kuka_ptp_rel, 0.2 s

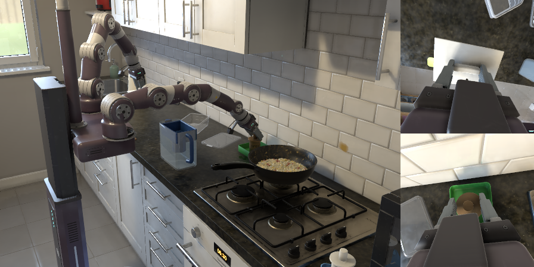R joints -4 82 -1 38 -1 21 2, 776 -134 99, 64 4 -76, 6 -100 0, 56. L joints 39 16 12 105 14 36 -49, 403 427 257, 24 1 -97, 2 -100 -1, 59. Torso joints 847. Base. Camera -401 -1625 803, 47 81 -35, 87 -50 0

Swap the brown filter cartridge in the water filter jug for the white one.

R: PTP_REL {A1 0.01, A2 0.08, A3 -0.05, A4 -0.08, A5 0.02, A6 0.07, A7 -0.02}
R: GRIP(56.1)
L: PTP_REL {A1 -0.03, A2 0.03, A3 -0.01, A4 -0.04, A5 -0.03, A6 0.02, A7 0.06}
L: GRIP(49.3)
